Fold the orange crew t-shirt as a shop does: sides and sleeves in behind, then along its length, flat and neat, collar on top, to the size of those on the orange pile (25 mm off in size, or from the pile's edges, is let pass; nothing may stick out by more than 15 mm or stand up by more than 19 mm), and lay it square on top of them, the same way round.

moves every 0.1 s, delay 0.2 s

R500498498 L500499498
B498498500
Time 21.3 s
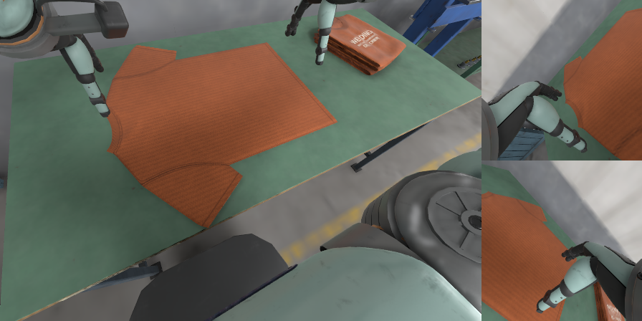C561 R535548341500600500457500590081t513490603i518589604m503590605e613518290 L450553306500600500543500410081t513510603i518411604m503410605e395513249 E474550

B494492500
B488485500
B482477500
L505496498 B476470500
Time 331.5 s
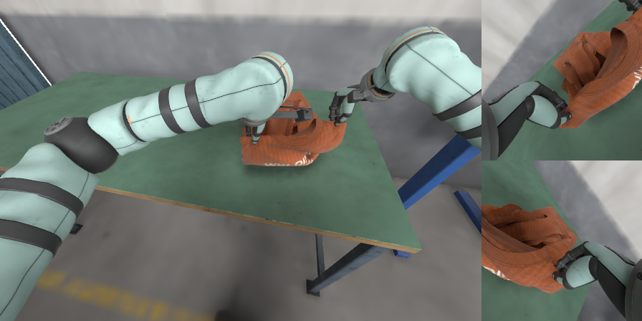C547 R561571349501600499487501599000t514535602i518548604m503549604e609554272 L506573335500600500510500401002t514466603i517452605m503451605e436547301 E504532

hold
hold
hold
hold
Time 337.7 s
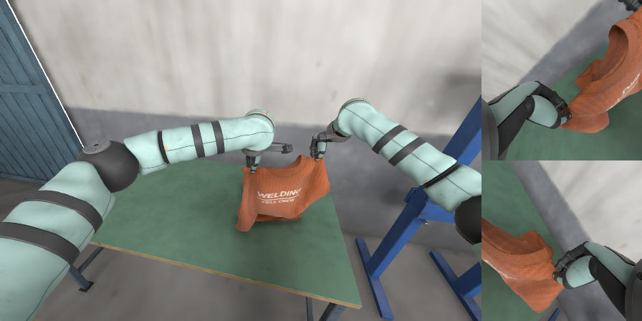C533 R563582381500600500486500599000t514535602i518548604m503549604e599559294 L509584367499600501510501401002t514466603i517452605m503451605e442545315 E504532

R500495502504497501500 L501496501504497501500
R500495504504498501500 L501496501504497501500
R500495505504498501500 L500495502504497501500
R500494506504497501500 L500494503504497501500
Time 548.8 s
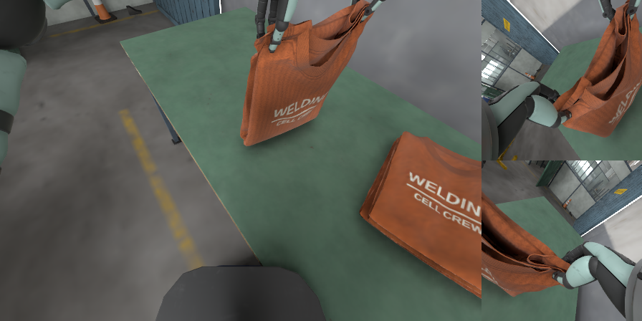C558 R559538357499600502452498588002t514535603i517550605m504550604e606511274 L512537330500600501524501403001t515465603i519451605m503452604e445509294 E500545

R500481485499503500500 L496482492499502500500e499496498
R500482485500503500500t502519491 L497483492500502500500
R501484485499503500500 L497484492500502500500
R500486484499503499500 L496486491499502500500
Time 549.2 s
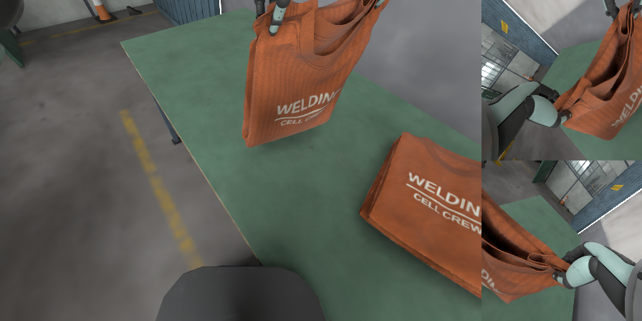C558 R560529350500600501458499591002t513535603i517550605m504550604e608508270 L510529327500600500521500402001t515465603i519451605m503452604e444506293 E500545

R500488484499503499500 L496488491499502500500
R500489484500504500500 L496490491500503500500
R500490483500504500500 L497491490500503500500
R500491480500504500500 L497491489500503500500
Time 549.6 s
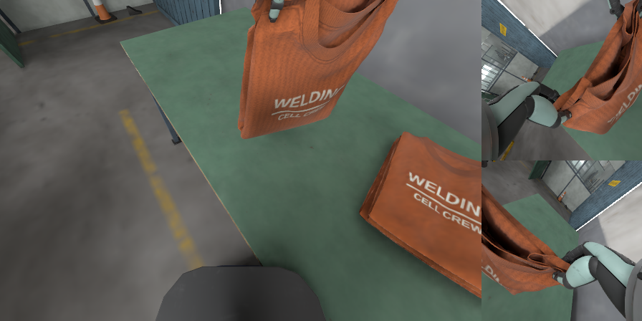C558 R561525345500600500462500593002t513535603i517550605m504550604e610505266 L509525324500600500518500402001t515465603i519451605m503452604e442502291 E500545

R499491478500504500500 L497491488500503500500
R500491476500504500500 L496491486500503500500
R500491476499504500500 L496492486500503500500
R499492476499504500500 L497492486500504500500
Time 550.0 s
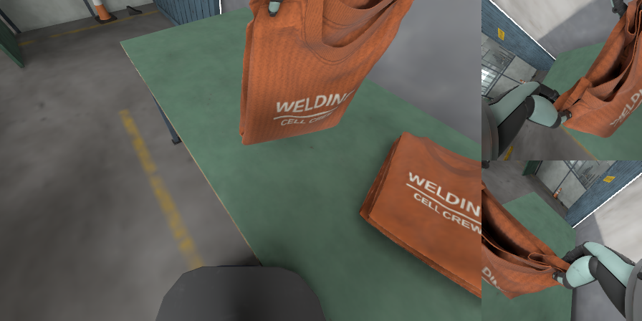C558 R561522335500600501469499595002t513535603i517550605m504550604e613504260 L508522318500600500513500401001t515465603i519451605m503452604e440500289 E500545

R499493477500505500500 L497493486499504500500e494493495
R499493478500505500500 L497494487500503500500
R500493479499504500500 L497494488500503499500
R500495482499504500500 L497495490500503500500
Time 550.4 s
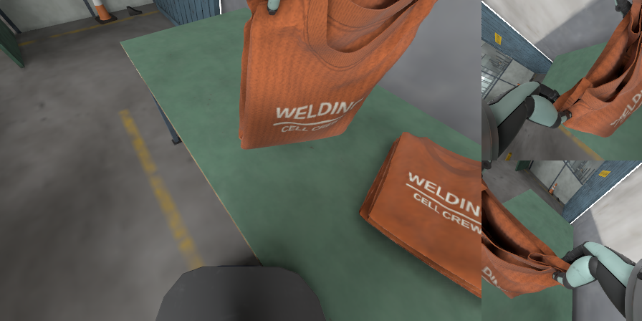C558 R561520325500600501476499597002t513535603i517550605m504550604e616504254 L508520313500600500507500400001t515465603i519451605m503452604e437496287 E500545

R499496485500504500500 L497495492500503500500
R499496489500504499500 L498496494500503500500
R499496493500504500500 L498497495499503500500
hold
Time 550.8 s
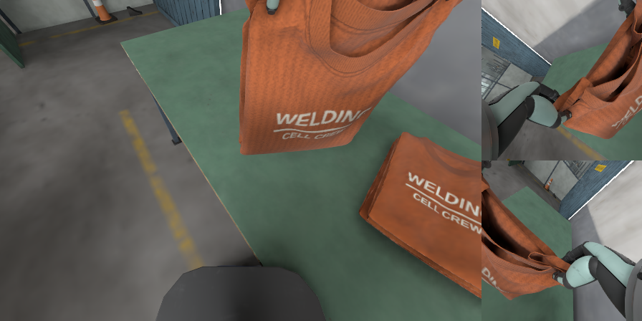C558 R562519320500600500482500598002t513535603i517550605m504550604e617504251 L507519310500600500503500400001t515465603i519451605m503452604e436496286 E500545

R499498498 L499499498500501500500
hold
L499498499
hold
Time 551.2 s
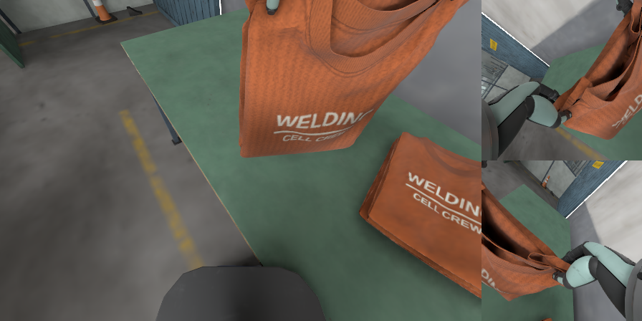C558 R562519319500600500483500599002t513535603i517550605m504550604e617504251 L507519310500600499501499400001t515465603i519451605m503452604e435496286 E500545

hold
hold
B500500496
B501501488
B502502477
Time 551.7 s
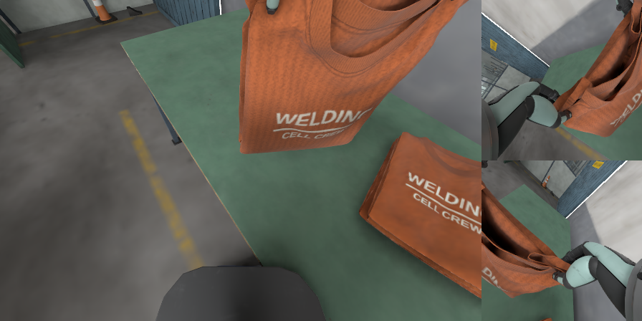C558 R562519319500600500483500598002t513535603i517550605m504550604e617504250 L507518310500600499501499400001t515465603i519451605m503452604e436496287 E500545

B502502466
B503503456
B504504447
B504504439
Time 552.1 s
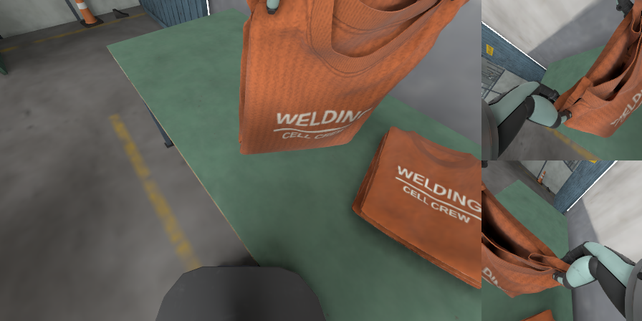C558 R562519319500600500483500599002t513535603i517550605m504550604e618504249 L507518310500600499501499400001t515465603i519451605m503452604e437496288 E500545

B504504433
B505505428
Rm500493497 B506505424
B506505422
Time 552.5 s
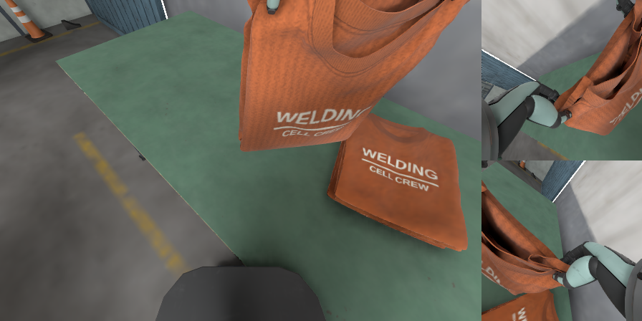C558 R562519319500600500483500599002t512535603i517550605m504550604e617504251 L507518310500600499501499400001t515465603i519451605m503452604e435496286 E500545

B505505422
B505505424
B505505427
R498498498 B505504432
